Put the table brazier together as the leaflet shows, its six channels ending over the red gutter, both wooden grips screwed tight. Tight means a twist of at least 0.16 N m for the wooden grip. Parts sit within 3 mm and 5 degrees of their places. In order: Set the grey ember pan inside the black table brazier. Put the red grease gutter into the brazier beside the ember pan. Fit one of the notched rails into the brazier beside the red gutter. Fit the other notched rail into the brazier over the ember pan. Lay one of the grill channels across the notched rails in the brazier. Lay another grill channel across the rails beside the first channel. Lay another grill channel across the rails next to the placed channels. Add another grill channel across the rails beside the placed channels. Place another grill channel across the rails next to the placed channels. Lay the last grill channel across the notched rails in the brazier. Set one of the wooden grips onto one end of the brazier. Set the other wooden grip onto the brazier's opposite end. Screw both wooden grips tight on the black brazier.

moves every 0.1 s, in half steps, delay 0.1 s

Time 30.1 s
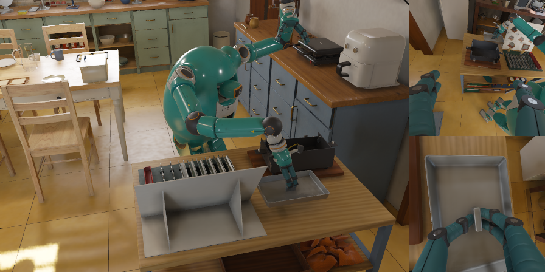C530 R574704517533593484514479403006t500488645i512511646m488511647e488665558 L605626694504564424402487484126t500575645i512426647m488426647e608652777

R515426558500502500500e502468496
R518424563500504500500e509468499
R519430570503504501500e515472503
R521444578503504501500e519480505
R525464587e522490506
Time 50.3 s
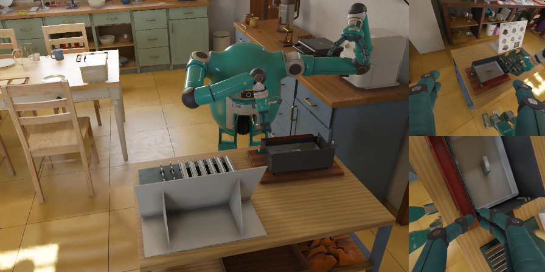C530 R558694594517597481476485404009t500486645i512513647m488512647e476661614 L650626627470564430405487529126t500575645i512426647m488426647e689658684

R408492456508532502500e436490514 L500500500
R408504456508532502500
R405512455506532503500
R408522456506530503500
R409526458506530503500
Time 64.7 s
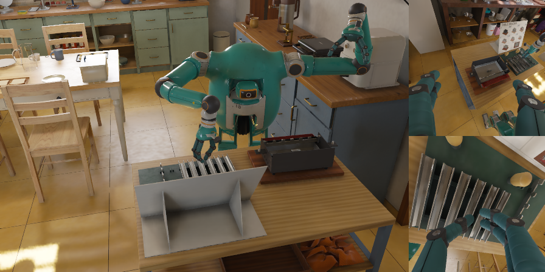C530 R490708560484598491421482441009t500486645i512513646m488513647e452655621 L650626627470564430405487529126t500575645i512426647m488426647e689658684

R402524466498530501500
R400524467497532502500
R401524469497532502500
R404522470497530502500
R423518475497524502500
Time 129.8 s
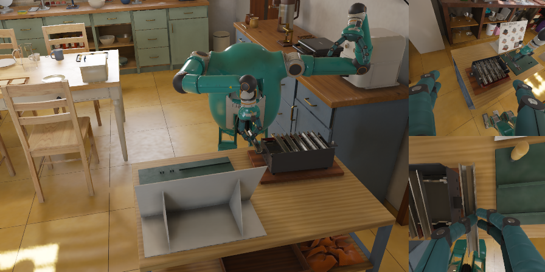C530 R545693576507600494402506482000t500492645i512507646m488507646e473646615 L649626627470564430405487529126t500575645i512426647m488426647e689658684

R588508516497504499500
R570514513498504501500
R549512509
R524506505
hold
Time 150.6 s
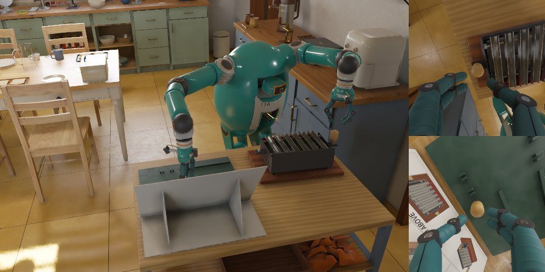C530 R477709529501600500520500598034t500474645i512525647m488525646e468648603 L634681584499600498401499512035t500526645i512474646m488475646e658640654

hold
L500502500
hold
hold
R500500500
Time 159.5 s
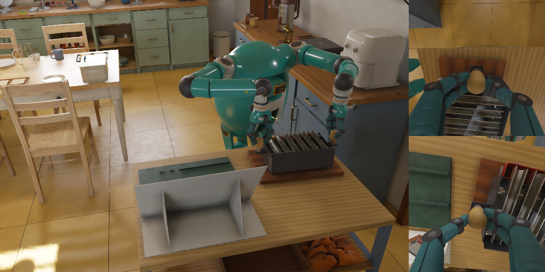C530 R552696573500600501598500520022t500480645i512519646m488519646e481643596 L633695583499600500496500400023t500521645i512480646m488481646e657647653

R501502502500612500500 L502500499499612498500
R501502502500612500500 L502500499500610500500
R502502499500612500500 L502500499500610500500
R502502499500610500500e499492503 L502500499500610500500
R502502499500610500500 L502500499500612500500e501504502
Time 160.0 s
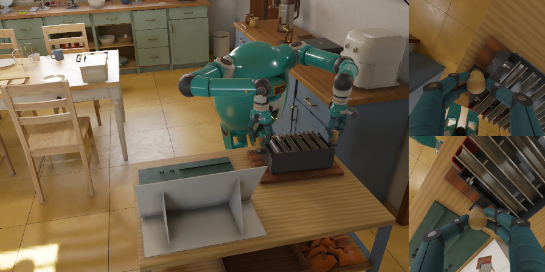C530 R552696573500600500566500425022t500480645i512519646m488519646e481642596 L633696583500600500412500453023t500521645i512480646m488481646e657647653

R502502499500612500500 L502500499498612501500
R502502499500612500500 L502500499498612501500
R502502499500612500500 L501500497500612500500
R502502499500612500500e499490503 L501500497500610500500
R502504499500612500500 L501500497500612500500
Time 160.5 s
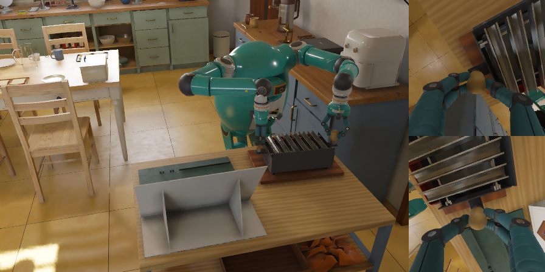C530 R552696573500600500479500402022t500480645i512519646m488519646e481641596 L633696584500600500410500544023t500521645i512480646m488482646e658647653

R501504497500610500500 L501500497500612500500
R499502498500610500500 L501500497500610500500
R499502498500604500500t500511497i500492498m500491498 L501500497500602500500t500490497i500507498m500506498
R500504500500566500500t500504499i500497499m500497499 L499500498500566500500t500496499i500503499m500502499
R500504500500526500500t500499500i500501500m500501500 L499500498500526500500t500501500i500499500m500499500
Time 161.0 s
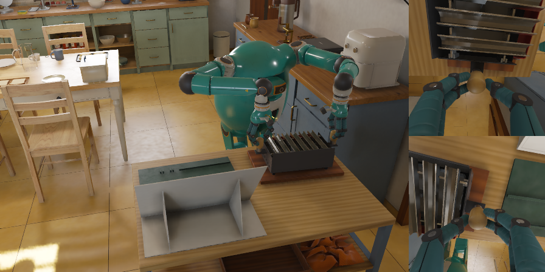C530 R552696573500600500405500468023t500480645i512519646m488520646e481640596 L633696584500600499490501600023t500521645i512481646m488482646e658647654

Rt500498500i500502500m500502500 Lt500502500i500498500m500498500
Rt500497500i500503500m500503500 L499500498500502500500t500502500i500497500m500497500
L500500500
hold
R500498500500492500500t500499500i500501500 L500500500500492500500t500500499
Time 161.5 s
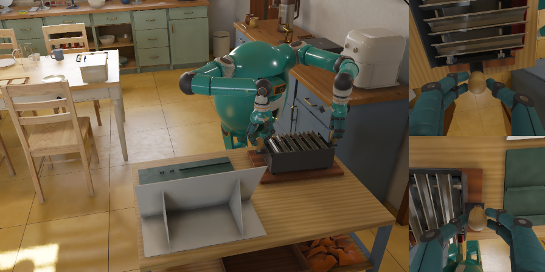C530 R552696573500600500402500479029t500476645i512522646m488523646e481640596 L633695583500600499503501600029t500524645i512478646m488479646e658647654

R498498501500454500500t500499500i500501500 L500502500500454500500
R498500501500412500500t500499500m500501500e498498501 L500502500500412500500
R498500501500394500500t500499500i500501500 L500500500500392500500
R500500500500390500500 L500500500500390500500
R499500498500390500500 L500500500500390500500
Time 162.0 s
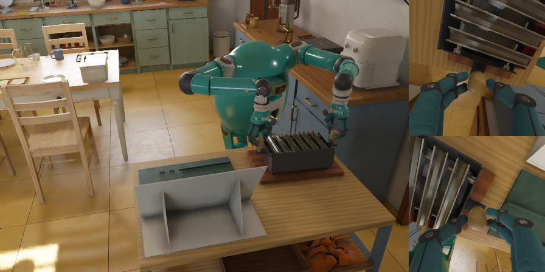C530 R552696573500600500435500424032t500475645i512524646m488524646e481640596 L633696583500600499441501581030t500525644i512477646m488478646e658647653

R499500498500390500500 L500500500500390500500
R500500500500390500500e498500501 L499500498498390501500
R498500501500388500500 L499500498498388501500e499508498
R498500501500390500500 L500500500500390500500m500499500
R499500498500390500500 L500502500500390500500t500500501i500499500m500498500
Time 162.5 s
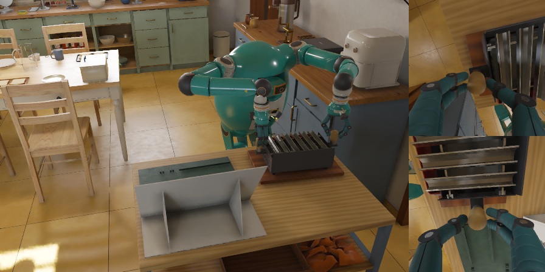C530 R552696573500600500523500403032t500475645i512524646m488524646e480641597 L633695583500600499400500500030t500525644i512477646m488478646e658647653

R501500497500388500500 L499498498500388500500
R500500500500390500500 L500500500500390500500t500501501
R500500500500390500500e500500500 L500500500500390500500
R499500498500390500500 L502500499500390500500
R499500498500390500500 L502500499500390500500m500499501
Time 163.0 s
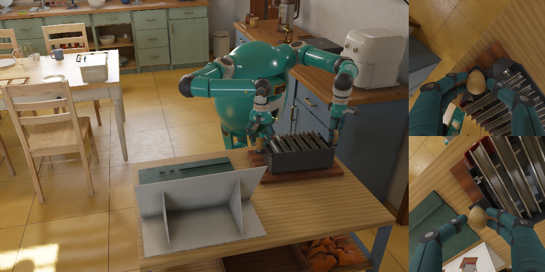C530 R552696573500600501596500471033t500475645i512524646m488524646e481643596 L633695583500600500450500414032t500525646i512476646m488476646e657647653

R500502500500390500500 L500502500500390500500
R502500499500388500500 L500502500500388500500
R502498499500388500500e502500499 L501500502500390500500
R502500499500390500500 L501500502500390500500
R500500500500390500500 L500500500500388500500
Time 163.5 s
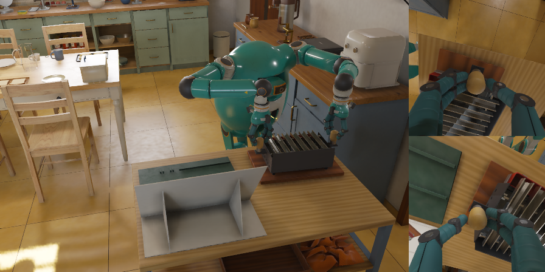C530 R552696573500600501573499568033t500475645i512524646m488524646e481644596 L633696583500600500549500413033t500525646i512476646m488475647e657648653

R500500500500390500500 L500500500498390501500
R502500499499388498500t500504500i500496500m500497500 L500500500498390501500t500496500i500503501m500505500e504510500
R503500501499390498500t500505500m500491500e500500500 L501500502500390500500t500495500i500504501m500506500
R501500502498398501500t500505500i500496500m500494500 L501500502501396502500t500495500i500505500m500506500
R500498500498434501500t500501500i500496500 L500498500500434500500t500500499i500506500m500506500
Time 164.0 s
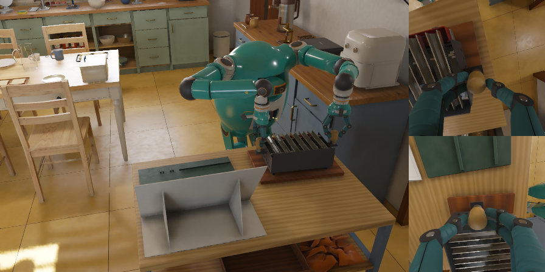C530 R552696573500600501478499597027t500477646i512522646m488521646e481645595 L634696583500600499600500499027t500523646i512478647m488478647e658649653

R500500500500472500500t500501500i500499500m500499500 L500502500500474500500t500497499i500503499m500503499
R499500498500496500500t500507498i500496499m500495499 Lt500490497i500506498m500507497
R499500498500510500500t500513495i500492497m500491497 L502500499500508500500t500484495i500509497m500510496
R499500498500550500500t500516494i500489496m500488496 L502500499500548500500t500486495i500509497
R497500499500590500500 L499500498500590500500
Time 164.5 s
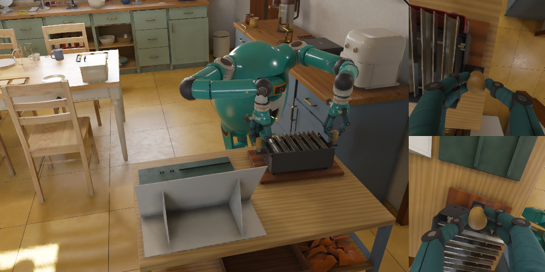C530 R552696573500600500452500588024t500479645i512520646m488520647e482646595 L634696584499600499597501526023t500521645i512480647m488481647e658649653

R498500501500606500500t500510496i500493498m500491497e498492501 L499500498500608500500
R498500501500608500500t500511496i500492498m500490497 L499500498500610500500t500487495i500510496m500511496
R498500501500610500500t500513496i500491498m500489497 L499500498500610500500t500485495i500511496m500512496
R498500501500610500500t500515495i500490497m500488496 L499500498499610498500
R498500501500610500500e499492503 L500500500499610498500
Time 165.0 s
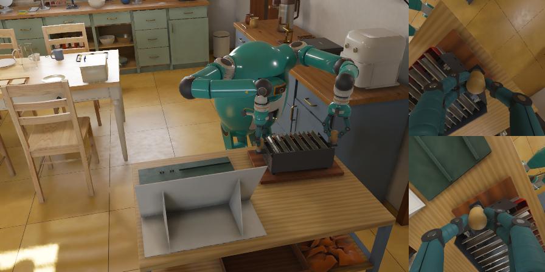C530 R552696573500600500552500585023t500479645i512519646m488519646e481645596 L634696583499600500571501429023t500520645i512480647m488481647e658648653

R498500501502612499500 L500500500500610500500
R500500500502612499500 L500500500500610500500
R501500502500610500500 L500500500500610500500
R501500502500610500500 L500500500500610500500
R501500502500610500500t500513495m500489496e498490501 L500500500499612498500
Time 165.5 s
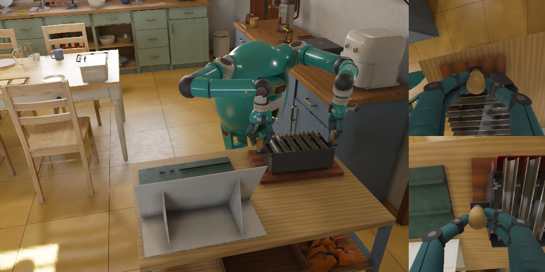C530 R552696573500600501600500508023t500480645i512519646m488519646e481644596 L633696583499600500485500401023t500520645i512480647m488481647e657648653

R501500502500610500500t500515495m500488496 L500500500499612498500
R500500500500612500500 L500500500500612500500
R500500500500610500500 L500500500500610500500
R502500499500610500500t500515494i500489496 L501500502500610500500
R502500499500610500500e501490502 L503500501500610500500
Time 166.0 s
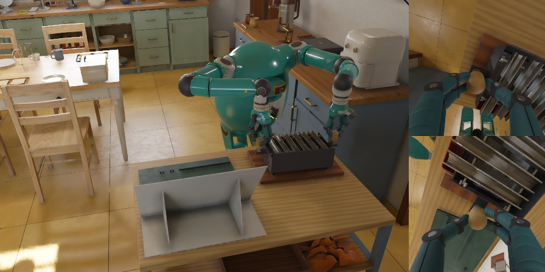C530 R552696573500600500549500413023t500480645i512519646m488519646e481642596 L633696583500600499404500473023t500520645i512480647m488481647e658647653

R502500499500612500500t500510496i500493498m500491497 L502500499500612500500
R502500499500612500500t500512496i500492498m500490497 L502500499500610500500
R502500499500610500500t500514495i500491497m500489496 L502502499500610500500
R502500499500610500500t500515494i500490496m500488496 L502500499500610500500
R502500499500610500500t500513495i500491497m500490496e503490501 L502500499500610500500
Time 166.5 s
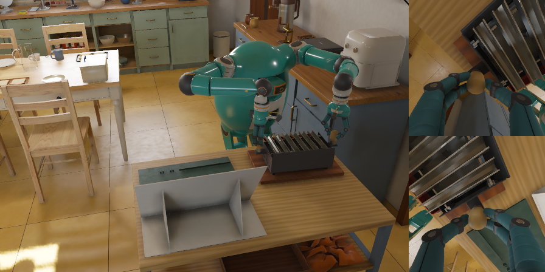C530 R552696573500600500449500414023t500479645i512519646m488519646e481641596 L633696584500600499428500570023t500520646i512481646m488481647e658647654

R501500497500610500500t500511496i500493498m500491497 L502500499500610500500
R499500498500602500500t500509497i500494498m500492498 L502502499500602500500t500489496i500508498m500509497
R499500498500566500500t500503499i500498499m500497499 L502500499500566500500t500496499i500503499m500503499
R499500498500528500500t500499500i500501500m500501500 L499500498500528500500t500501500i500499500m500499500
Rt500498500i500502500m500502500 Lt500502500i500498500m500498500
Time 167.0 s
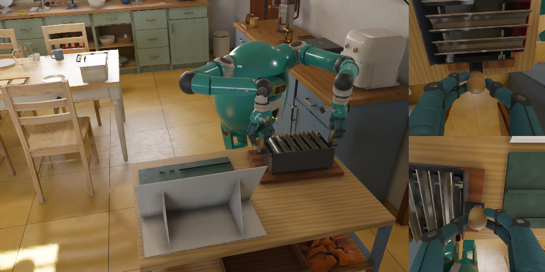C530 R552696573500600500403500476024t500479645i512520646m488519646e481639596 L633696584500600499500501600023t500521646i512480647m488481647e658647654

Rt500498500i500504500m500503500 Lt500503500i500497500m500497500
Rt500498500m500503500 L500502500t500503500i500496500m500496500
Ri500502500 Li500497500m500497500
R501500502500492500500 L500500500500492500500
R501500502500454500500m500501500 L500500500500454500500
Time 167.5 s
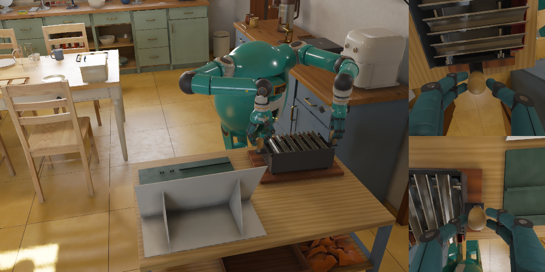C530 R552696573500600500402500478031t500475646i512523646m488523647e481639596 L633696584500600499502501600032t500526646i512476647m488476647e658647654

R500500500500412500500i500501500m500501500 L500500500500412500500
R500500500500394500500m500501500 L499500498500394500500
R500500500500390500500e498500501 L499498498500390500500e499506498
R500500500500388500500 L499500498500388500500
R500500500500390500500 L500502500500388500500
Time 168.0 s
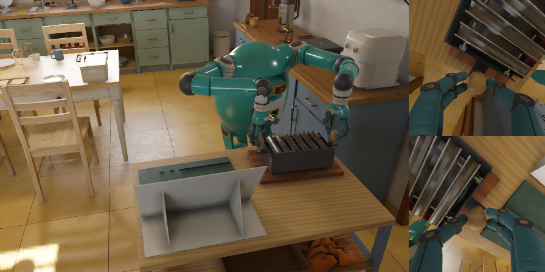C530 R552696573500600500443500418032t500475646i512524646m488524647e481640596 L633696583500600499433500574033t500526646i512476647m488476647e658647653

R500500500500388500500t500499500 L499498498500388500500
R500500500500388500500 L499498498500390500500
R500500500500390500500e498500501 L500500500500390500500
R498502501500390500500 L500500500500390500500
R500500500500390500500 L500500500500390500500
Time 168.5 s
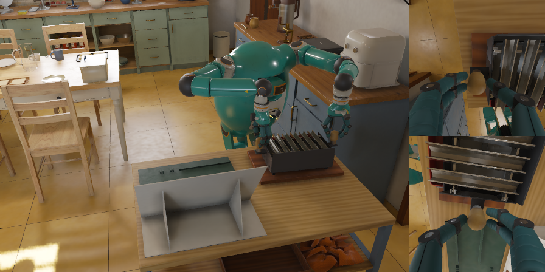C530 R552696573500600500552500415033t500474646i512524646m488524647e481642596 L633696583500600500405500469033t500526646i512476647m488476647e657647653

R500500500500390500500 L499502498500390500500
R500498500500388500500 L502502499500388500500
R498500501500390500500 L502500499500390500500
R500500500500390500500e502500499 L502500499500390500500
R499500498500388500500 L500500500500388500500
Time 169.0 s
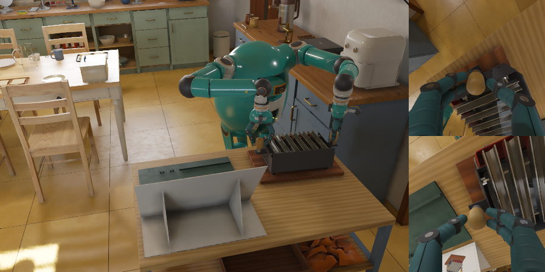C530 R552696573500600500600500491033t500474646i512524646m488524647e481644596 L633696583500600500468500405033t500526646i512476647m488476647e657647653

R501500497500388500500 L501498502500388500500e500508500
R500500500500388500500 L501498502500390500500
R500500500500390500500 L500502500500390500500
R500502500500390500500 L500502500500390500500
R502500499500390500500e502500499 L501500502500388500500
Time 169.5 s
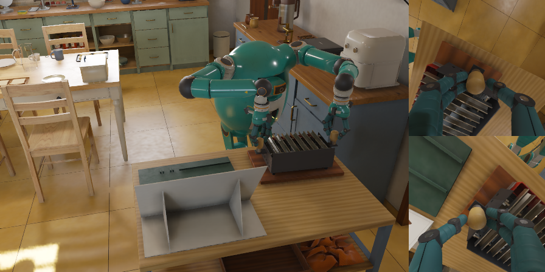C530 R552696573500600501549499587033t500474646i512524646m488524647e481645596 L634696583500600499573500432033t500526646i512476647m488476647e657649653

R502500499498388501500t500505500i500497500m500496500 L501498502500388500500t500495500i500505500m500505500
R502500499498390501500i500491500m500495500 L501500502500390500500t500494500
R500502500500398500500t500505500i500496500m500495500 L500500500501398502500t500494500i500505500m500505500
R500498500500432500500t500501500i500496500m500495500 L500500500501432502500t500499500i500501500m500502500
R500498500500474500500t500503499i500498499m500498499 L500500500500474500500t500494497i500505498m500504498
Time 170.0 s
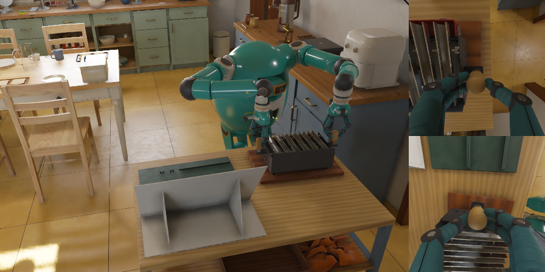C530 R552696573499600500460499592026t500477646i512520647m488520647e482646595 L634696583499600499598501517026t500522646i512479647m488479647e658649653

R500500500t500509497i500493498m500495498 Lt500488495i500509497m500508497
R500500500500510500500t500512496i500491497m500493497 L500500500500510500500t500483493i500512496m500511496
R500500500500550500500i500491497 L500500500500550500500t500489496i500508497m500507498
R500500500500590500500i500491497m500492497e498492501 L500500500500588500500
R498500501500606500500m500492498 L500500500500606500500
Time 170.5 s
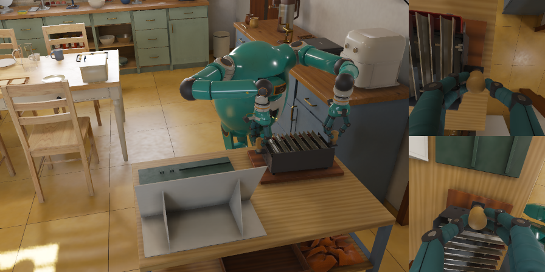C530 R552696573499600500464499593023t500479645i512520646m488519646e482646595 L634696583499600500599501513023t500520645i512480646m488481646e658649653

R498500501500610500500t500511496m500493498 L500498500500610500500
R498500501500610500500 L500498500499612498500i500509498m500507498
R498500501500610500500t500512495i500490497m500492497 L500500500499610498500t500487496i500511497m500509497
R498500501500610500500t500514495i500489497m500490497e499488503 L500500500500610500500t500489496i500509497m500508497
R499500503500610500500t500515494i500487496m500489496 L500500500500610500500t500487496i500510497
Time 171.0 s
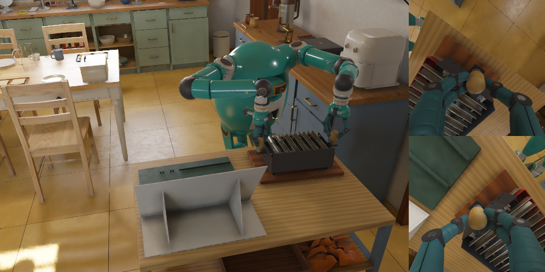C530 R552696572500600501569500572023t500479645i512520646m488519646e481644596 L633696583499600500554500416023t500520645i512480646m488481646e657648653

R501498502500610500500 L501500502500610500500t500486495i500512496m500510497
R501500502502612499500i500488496 L501500502499612498500t500485495
R501500502500610500500 L503500501499610498500
R501498502500610500500t500514495i500489496m500491497 L503500501500610500500
R501498502500610500500t500515495i500488496m500490497e497492502 L503500501500610500500
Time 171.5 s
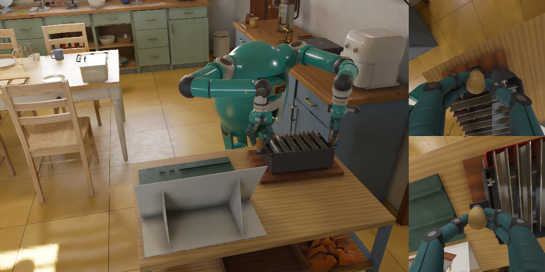C530 R552696573500600501597500477023t500479645i512519646m488519646e481643596 L633696583500600500455500411023t500520645i512480646m488481646e657647653

R501500502500612500500 L502500499500610500500
R503500501500610500500 L502500499500610500500
R503500501500610500500 L503500498500610500500
R503500501500612500500e501490502 L503500498500612500500
R503500501500610500500 L503500498498610501500
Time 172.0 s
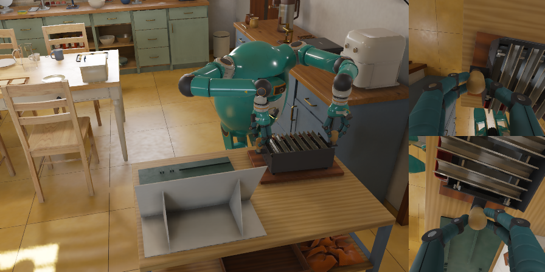C530 R552696573500600500539500408023t500479645i512519646m488519646e481642596 L633696584500600500401500484023t500520645i512480646m488481646e658647653

R503500501500610500500 L503500498498610501500
R502500499500612500500 L502500499500610500500
R503500498500610500500 L502500499500610500500
R502500499500610500500 L501500497500612500500
R502500499500610500500e501490502 L501500497498612501500
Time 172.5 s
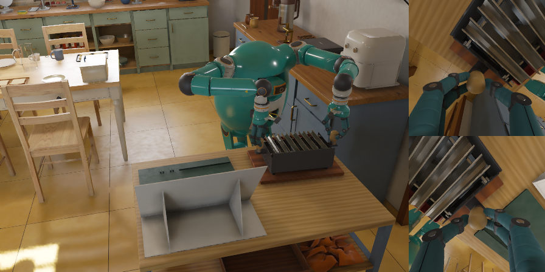C530 R552696573500600500441500420023t500480645i512520646m488519646e481641596 L633696584500600500436500577023t500520646i512480646m488481646e658647654

R501500497500604500500t500511496i500490497m500492497 L501500497498604501500t500488496i500509498m500507498
R501500497500566500500t500504499i500497499m500497499 L501500497500566500500t500496499i500503499m500503499
R502500499500526500500t500499500i500501500m500501500 L499500498500526500500t500501500i500499500m500499500
R500500500500506500500t500498500i500502500m500502500 Lt500502500i500498500m500498500
R499500498500502500500t500497500i500503500m500503500 Lt500503500i500497500m500497500
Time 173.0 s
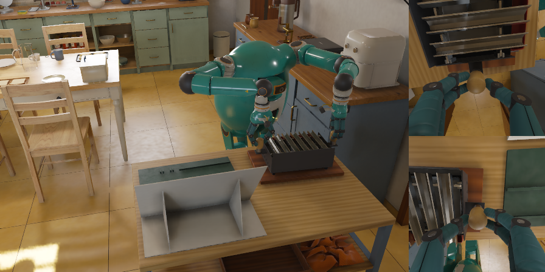C530 R552696573500600500402500479026t500478646i512521647m488521647e481640596 L633696584500600499503501600026t500522646i512479647m488480646e658647654

Rt500497500i500503500m500503500 Li500497500m500497500
R500500500i500502500 Li500498500
R500500500500492500500 L500500500500492500500t500501500m500498500
R500500500500454500500m500501500 L500500500500454500500
R500500500500412500500 L500500500500412500500m500499500e501506497
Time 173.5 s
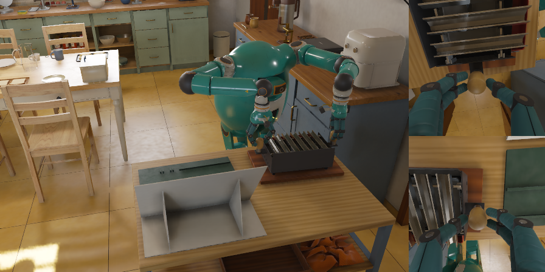C530 R552696573500600500403500477032t500475646i512524647m488524647e481640596 L633696584500600499500501600031t500525646i512476647m488477646e658647654

R499500503500392500500 L497500499500392500500
R498500501500390500500 L498502501500390500500
R498498501500388500500e497498502 L499496498500390500500
R498500501500388500500 L499500498500390500500
R500500500500390500500 L499500498500390500500
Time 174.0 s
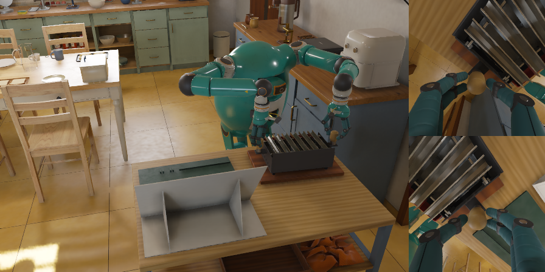C530 R552696573500600500462500408032t500475646i512524647m488524647e481641596 L633696583500600499419500559032t500525646i512476647m488476646e658647653

R500500500500390500500 L500500500500388500500
R500498500500390500500 L500500500500390500500
R497500499500390500500e498500501 L500500500500390500500
R497500499500390500500 L499500498500388500500
R499500498500390500500 L499500498500390500500
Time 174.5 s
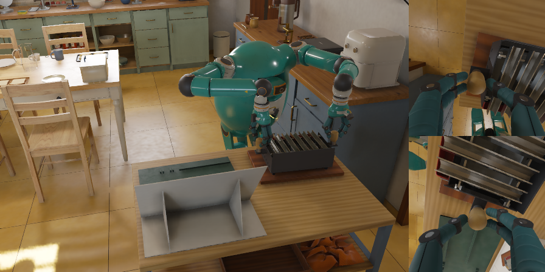C530 R552696573500600500568500427032t500475646i512524647m488524647e480642596 L633696583500600500413500450032t500525646i512476647m488476646e657647653

R500502500500390500500 L502500499500390500500
R500500500500390500500 L502500499500390500500e500508500
R500498500500388500500 L502500499500390500500
R501500497500388500500e502500499 L500502500500390500500
R501500497500390500500 L502500499500388500500
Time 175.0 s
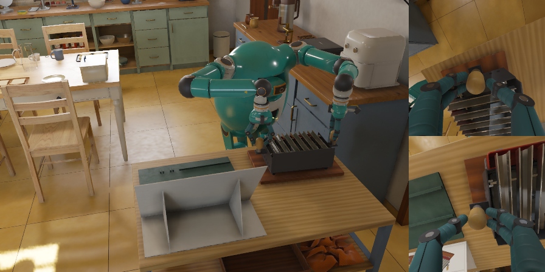C530 R552696573500600501597500523032t500475646i512524647m488524647e481644596 L633696583500600500499500400032t500525646i512476647m488476646e657648653

R500500500500390500500 L503500501500388500500
R500500500500388500500 L501498502500388500500
R502500499500388500500 L500498500500390500500
R502500499500390500500e502500499 L500500500500390500500
R502500499500390500500t500505500i500496500m500496500 L500500500500390500500t500494499i500504500m500504500
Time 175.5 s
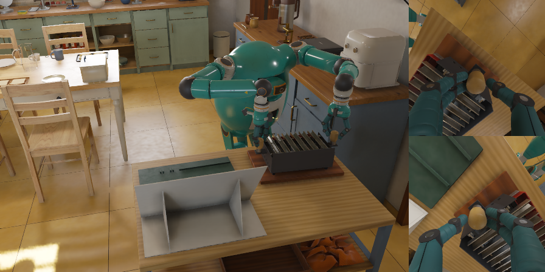C530 R552696573500600501539499592032t500475646i512524647m488524647e481645596 L634696583499600500580500440032t500525646i512476647m488476646e658648653

R500498500498388501500i500495500m500495500 L501500502500388500500i500505500m500505500
R501500502500396500500t500506500i500495500m500495500 L501500502500396500500t500494500i500505500
R501500502500434500500t500500499i500495500m500495500 L498500501500434500500t500500499i500501500m500505500
R500500500500474500500t500503499i500499500m500499500 L498500501500474500500t500496499i500503499m500502499
R500500500500496500500t500509497i500494498m500496498 L500500500500496500500t500491497i500507498m500505498
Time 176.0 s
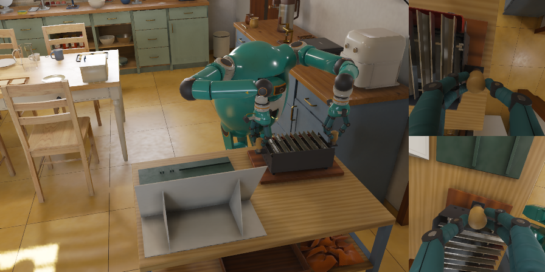C530 R552696573499600501452499588025t500478646i512521647m488520647e482646595 L634696583500600499596500527025t500522646i512479647m488480647e658649653

R500500500500510500500t500515495i500491496m500492497 L500500500500510500500t500487496i500508498m500506498
R498500501500550500500t500517494i500487495m500489496 L500500500500550500500i500508497m500507498
R498500501500590500500e495492503 L499500498500590500500i500509497m500507498
R498500501500608500500 L499500498500608500500
R498500501500610500500 L500500500500610500500t500488496i500510497m500508498
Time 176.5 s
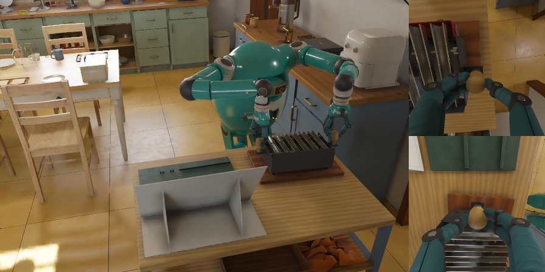C530 R552696573500600501483499599023t500479645i512519646m488519646e481645595 L634696583500600499600500494023t500520645i512479647m488481646e658649653

R498500501500610500500 L500500500500610500500t500487495i500511497m500509497
R498500501500610500500e499488503 L500500500500610500500t500485494i500512496m500510496
R498500501500612500500 L500500500500612500500t500490496i500509497m500507498
R499498503500610500500 L500500500500610500500t500488496i500511497m500509498
R499500503502610499500 L500500500499610498500t500489496i500510497m500508498
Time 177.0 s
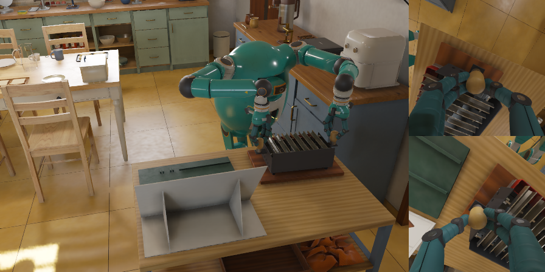C530 R552696573500600500583500556023t500480645i512520646m488519646e481643596 L633696583499600500535500406023t500520645i512479647m488481646e657648653

R499500503502610499500 L500500500499610498500t500487495i500511496m500509497
R501498502500612500500 L501500502500610500500t500486495i500512496m500511497
R501500502500610500500 L501500502500610500500t500485494i500513496m500511496
R501500502500610500500e497492502 L502500499500612500500
R501500502500610500500 L502500499500610500500
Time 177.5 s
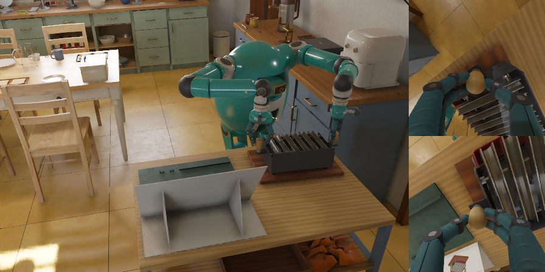C530 R551696573500600500590500457023t500480645i512520646m488519646e481643596 L633696583500600500437500422023t500520645i512480646m488481646e657647653

R501500502500610500500 L502500499500610500500
R503500501500610500500 L502500499499610498500
R503500501500610500500e501490502 L502500499497610499500
R503500501500612500500 L502500499498612501500
R502500499500612500500 L503500498500612500500
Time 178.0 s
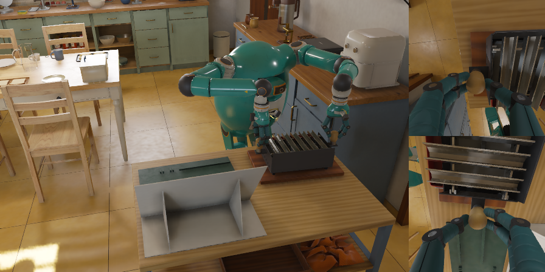C530 R552696573500600500520500402023t500480645i512520646m488519646e481641596 L633696584501600500400501504022t500520645i512480646m488481646e658647653

R502500499499610498500 L501500497500610500500
R502500499499610498500 L501500497500610500500
R502500499500612500500 L501500497500612500500
R501500497502610499500e503490501 L501500497500610500500
R501500497500602500500t500512496i500491497m500492498 L501500497500604500500t500488496i500509497m500508498
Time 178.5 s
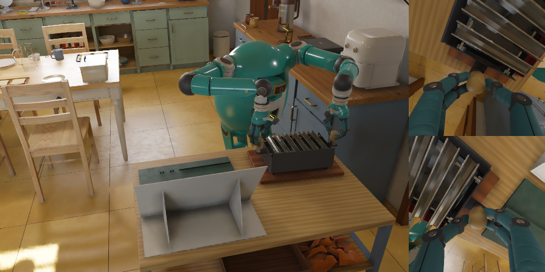C530 R552696573500600500425500434023t500480645i512520646m488519646e481641596 L633697584500600499453501588022t500520645i512480646m488481646e658647654

R499500498500566500500t500504499i500497499m500497499 L499500498500566500500t500496499i500503499m500503499
R499500498500526500500t500499500i500501500m500501500 L499500498500526500500t500501500i500499500m500499500
R499500498500506500500t500498500i500502500m500502500 Lt500502500i500498500m500498500
Rt500497500i500503500m500503500 Lt500503500i500497500m500496500
Ri500503500m500503500 Li500497500
